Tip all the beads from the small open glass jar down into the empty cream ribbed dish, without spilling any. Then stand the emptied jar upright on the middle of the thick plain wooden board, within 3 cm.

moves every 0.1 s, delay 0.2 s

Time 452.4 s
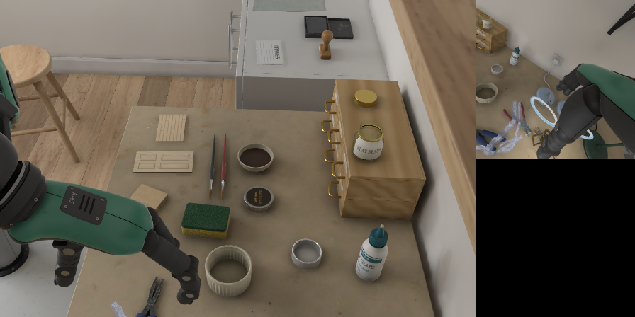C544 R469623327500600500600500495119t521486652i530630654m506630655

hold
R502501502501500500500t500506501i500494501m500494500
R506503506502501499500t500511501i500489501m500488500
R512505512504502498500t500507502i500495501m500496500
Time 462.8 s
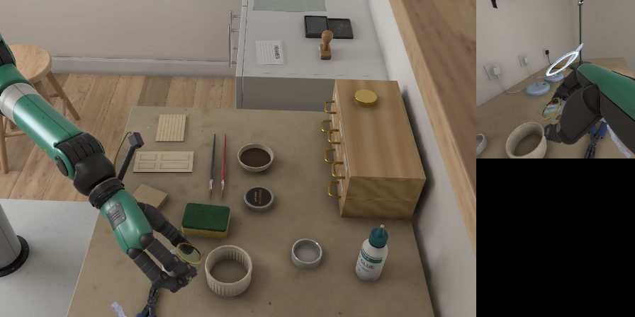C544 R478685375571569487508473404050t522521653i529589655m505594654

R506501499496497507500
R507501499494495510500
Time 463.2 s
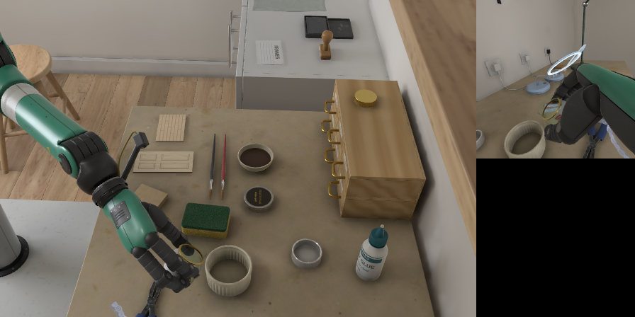C544 R479686375568572486511472405050t521521653i530589655m506594655

R510502498492491514500
R509502498492491514500
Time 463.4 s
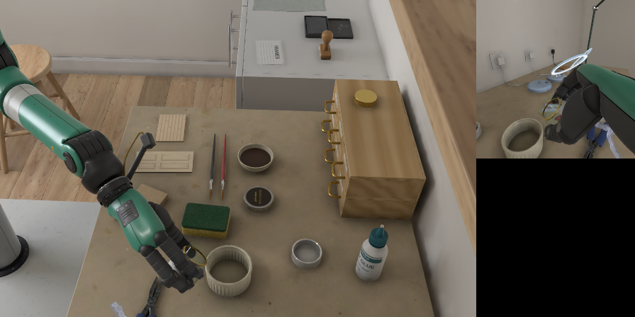C544 R481687375560579485520467408050t521521653i530589655m506594655

R510502498492491514500
R510502499492490514500
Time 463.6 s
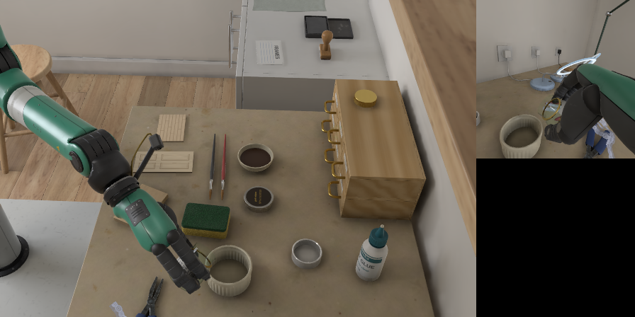C544 R483687374552584484530464412050t521521653i530589655m506594655

R509501499493490514500
R508501499493490514500
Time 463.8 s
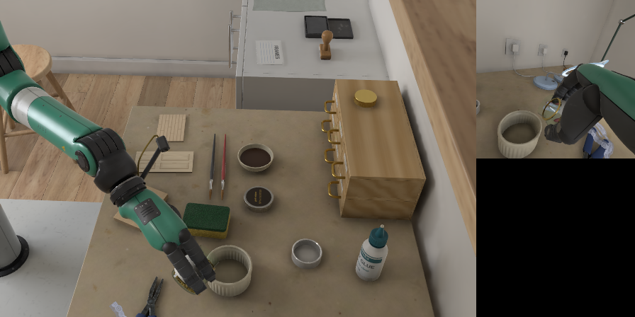C544 R485688374544588482540463416050t521521653i530589655m506594655

R508501500492490514500
R508502501492490514500
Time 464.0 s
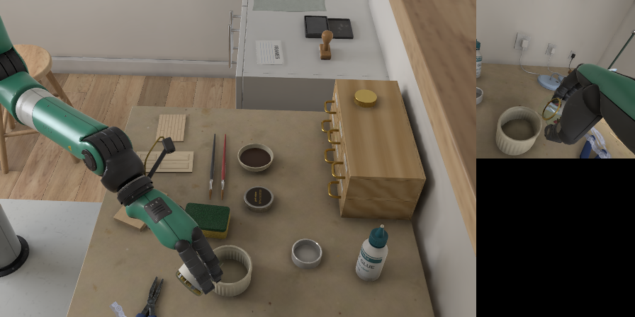C544 R486689374538590480548462421050t521521653i530589655m506594655

R508501501492490513500
R507501501492490513500
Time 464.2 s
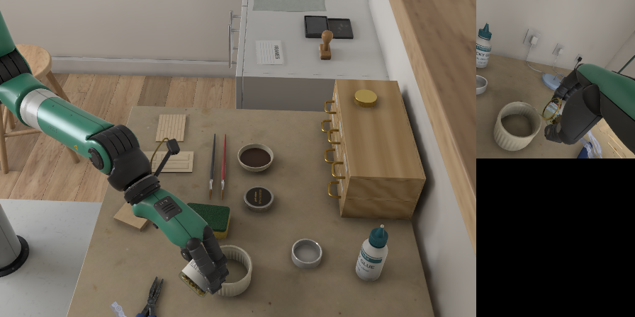C544 R488689373529593477558464427050t521521653i530589655m506594655

R507501501492490514500
R507501502492491514500
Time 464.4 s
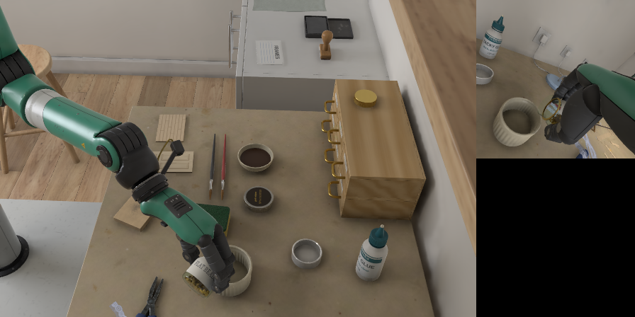C544 R490690373519594472569467436050t521521653i530589655m506594655

R507501502492491513500
R507501502491491512500
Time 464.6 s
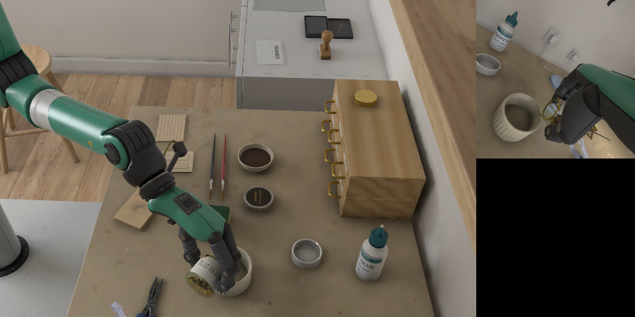C544 R490690373514594468575470442050t521521653i530589655m506594655

R506502503491491512500
R505501503492492512500
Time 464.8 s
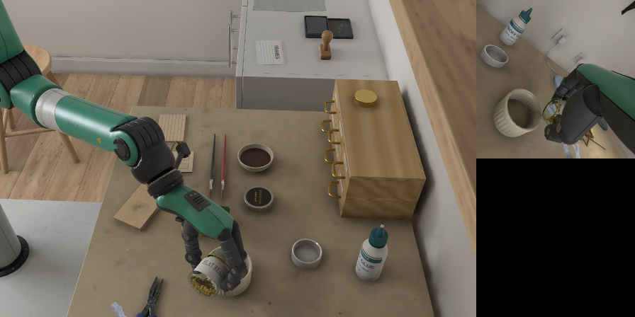C544 R492691373504592462584476451050t521521653i530589655m506594655

R506500502492493510500
R505501503492493509500
